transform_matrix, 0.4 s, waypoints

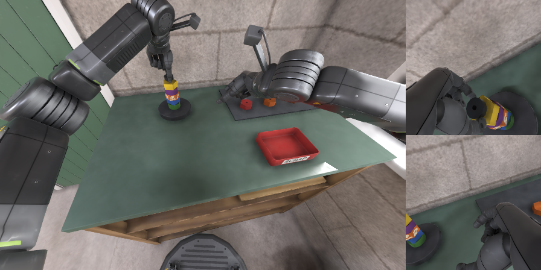R 557 -53 159, 26 66 -70, 93 -37 0, 44, tips 15 6 124, 15 87 125, 6 44 74, -10 40 66, -21 39 60. L 669 151 166, 0 0 -100, -93 -38 0, 20, tips 15 -22 125, 15 -71 125, 6 -43 74, -10 -40 66, -21 -40 59. Base. Head 2 39. Camera 161 2 402, 66 3 -75, 3 -100 -1
right matrix: 0.260 0.930 0.259 0.557 0.654 -0.367 0.661 -0.053 0.710 -0.003 -0.704 0.159; gripper: 0.044; thumb: 0.015 0.006 0.124; index: 0.015 0.087 0.125; middle: 0.006 0.044 0.074; ring: -0.010 0.040 0.066; little: -0.021 0.039 0.060
left matrix: 0.377 -0.926 0.002 0.669 -0.926 -0.377 0.000 0.151 0.001 -0.001 -1.000 0.166; gripper: 0.020; thumb: 0.015 -0.022 0.125; index: 0.015 -0.071 0.125; middle: 0.006 -0.043 0.074; ring: -0.010 -0.040 0.066; little: -0.021 -0.040 0.059
base: 0.000 0.000 0.000
head: 0.034 0.680

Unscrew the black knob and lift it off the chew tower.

right matrix: 0.261 0.930 0.259 0.557 0.654 -0.367 0.661 -0.053 0.710 -0.003 -0.704 0.159; gripper: 0.045; index: 0.015 0.088 0.125; little: -0.021 0.039 0.059
left matrix: 0.377 -0.926 0.001 0.669 -0.926 -0.377 0.000 0.152 0.000 -0.001 -1.000 0.168; gripper: 0.003; thumb: 0.016 -0.034 0.122; index: 0.017 -0.060 0.123; middle: 0.006 -0.043 0.071; ring: -0.010 -0.040 0.063; little: -0.021 -0.040 0.056
